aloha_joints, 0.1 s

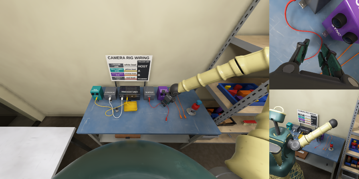R joints 125 41 19 120 -99 -31 38, 640 -294 76, 17 6 -98, 54 -84 4, 40. Torso joints 731. Base. Camera 132 0 780, 70 0 -72, 0 -100 0
[2.174, 0.715, 0.339, 2.094, -1.731, -0.549, 0.669, 0.35, 0.731, 0.000, 0.000, 0.000]

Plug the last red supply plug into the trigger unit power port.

[2.185, 0.655, 0.332, 2.061, -1.474, -0.612, 0.258, 0.35, 0.730, 0.000, 0.000, 0.000]
